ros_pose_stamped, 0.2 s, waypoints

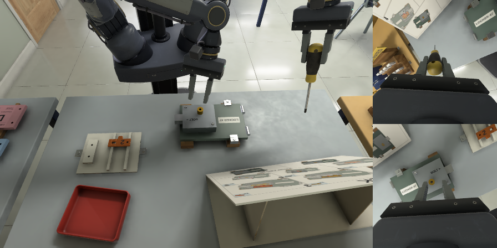R 465 22 117, 34 -25 -91, -59 -81 1, 36. L 530 311 240, 38 6 -92, -75 -57 -34, 33. Base. Camera 870 -126 582, -56 15 -82, 28 96 -2
right_pose: {position: {x: 0.4651, y: 0.0225, z: 0.1170}, orientation: {x: 0.929, y: -0.300, z: 0.205, w: 0.069}}
right_gripper: {position: 0.0364}
left_pose: {position: {x: 0.5296, y: 0.3111, z: 0.2398}, orientation: {x: -0.871, y: 0.451, z: -0.158, w: 0.115}}
left_gripper: {position: 0.0332}
base: {forward: 0.0000, left: 0.0000, turn_left: 0.000}

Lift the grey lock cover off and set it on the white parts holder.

right_pose: {position: {x: 0.4666, y: 0.0365, z: 0.1152}, orientation: {x: 0.924, y: -0.313, z: 0.207, w: 0.070}}
left_pose: {position: {x: 0.5299, y: 0.3110, z: 0.2402}, orientation: {x: -0.871, y: 0.451, z: -0.158, w: 0.115}}
left_gripper: {position: 0.0236}
base: {forward: 0.0001, left: -0.0002, turn_left: 0.000}
